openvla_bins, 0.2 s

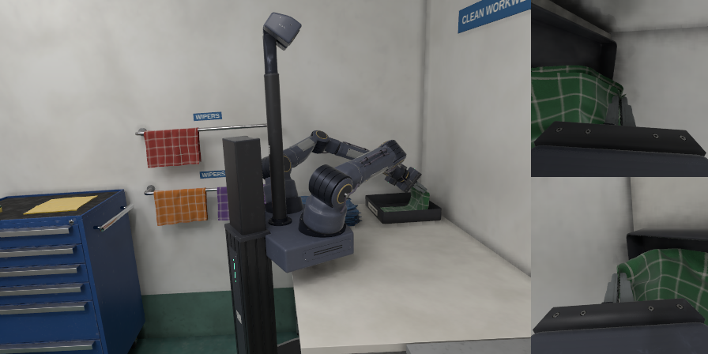R 751 59 1681, 83 48 27, -54 80 25, 3. L 740 31 1804, 84 51 18, 53 -84 -12, 4. Base. Camera 1420, -7 -97 -22

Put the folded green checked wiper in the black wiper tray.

123 133 130 128 127 130 2 124 133 130 128 127 131 0 128 128 128
